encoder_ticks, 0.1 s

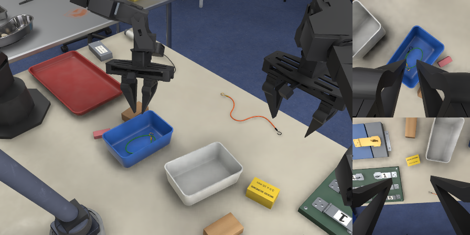R joints 42 12 74 1 95 43, 366 -188 224, -3 0 -100, 2 100 0, 66. L joints 51 10 100 20 71 74, 258 125 121, -24 -20 -95, -50 86 -5, 18. Camera -96 -373 635, 51 54 -67, 73 -68 1
2527,2187,2893,2059,3128,2538,66,2626,2157,3184,2271,2861,2892,18

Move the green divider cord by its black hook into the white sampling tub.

2527,2186,2894,2059,3128,2537,66,2629,2170,3244,2322,2783,2931,18
